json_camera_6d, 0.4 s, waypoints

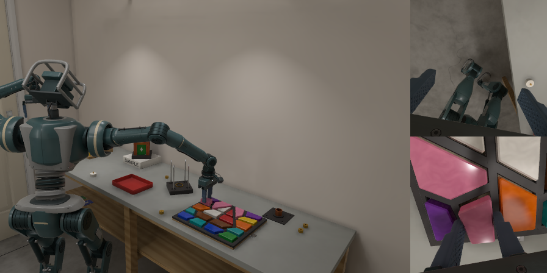R 9 321 1576, -5 97 26, -54 19 -82, 38. L -992 -128 1815, -3 96 26, 91 -8 42, 110. Base. Camera 764, 4 -96 -26
{"right": {"position": [0.009, 0.321, 1.576], "rotation": [0.839, 0.180, -0.514, -0.542, 0.189, -0.819], "gripper": 0.038}, "left": {"position": [-0.992, -0.128, 1.815], "rotation": [-0.423, -0.250, 0.871, 0.905, -0.081, 0.417], "gripper": 0.110}, "base": [0.000, 0.000, 0.000]}

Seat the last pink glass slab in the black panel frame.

{"right": {"position": [0.009, 0.328, 1.580], "rotation": [0.843, 0.179, -0.507, -0.535, 0.191, -0.823], "gripper": 0.028}, "left": {"position": [-0.992, -0.128, 1.815], "rotation": [-0.423, -0.250, 0.871, 0.905, -0.081, 0.417], "gripper": 0.110}, "base": [0.000, 0.000, 0.000]}
